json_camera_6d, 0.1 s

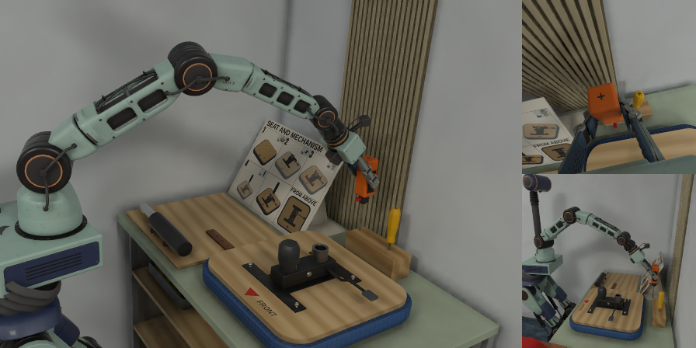R 285 10 1592, 51 57 65, 58 33 -74, 41. Base. Camera 1563, 6 -93 -37
{"arm": {"position": [0.285, 0.010, 1.592], "rotation": [0.637, -0.753, 0.161, 0.581, 0.333, -0.742], "gripper": 0.041}, "base": [0.000, 0.000, 0.000]}

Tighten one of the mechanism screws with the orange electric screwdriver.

{"arm": {"position": [0.243, 0.011, 1.561], "rotation": [0.616, -0.763, 0.196, 0.629, 0.327, -0.705], "gripper": 0.032}, "base": [0.000, 0.000, 0.000]}
